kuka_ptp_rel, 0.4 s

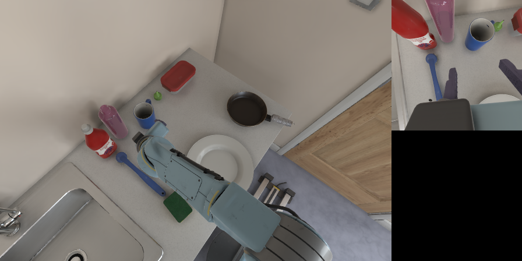R joints 6 27 3 95 -33 21 11, 696 -68 171, 65 -17 -74, -3 -98 19, 72. Torso joints 508. Camera 422 41 804, 22 -36 -91, -78 -62 5

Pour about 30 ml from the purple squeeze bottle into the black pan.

PTP_REL {A1 9.19, A2 5.46, A3 7.99, A4 0.04, A5 3.96, A6 -22.59, A7 1.72}
